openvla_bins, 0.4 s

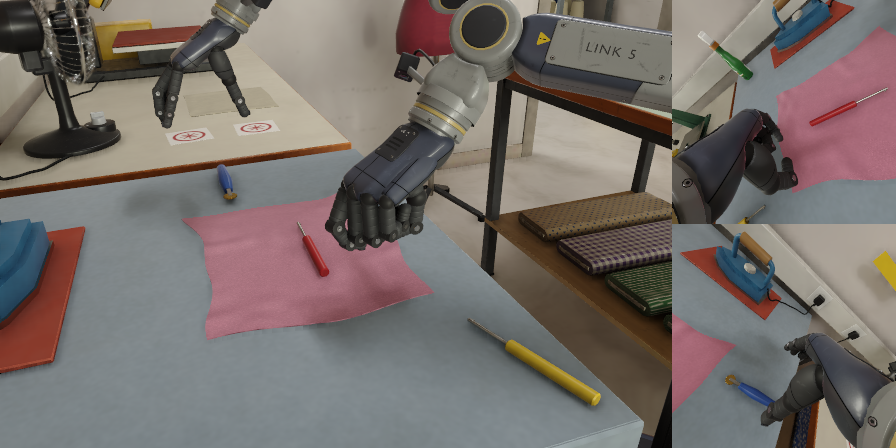R -199 -167 838, 4 89 45, -95 18 -27, 96, tips 15 -12 123, 21 106 124, 4 106 125, -13 107 122, -28 104 102. L 47 26 596, 4 89 46, 90 -23 37, 16, tips 17 -25 106, 17 -69 108, 6 -44 74, -10 -40 66, -21 -39 59. Camera 346, -4 -89 -45

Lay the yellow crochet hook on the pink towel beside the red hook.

128 128 128 128 128 128 255 128 128 128 128 128 128 128 128 128 128 128 128 128 128 128 177 149 83 127 116 122 43 128 128 128 128 128 128 128 128 128 128 128 128 128 128 128
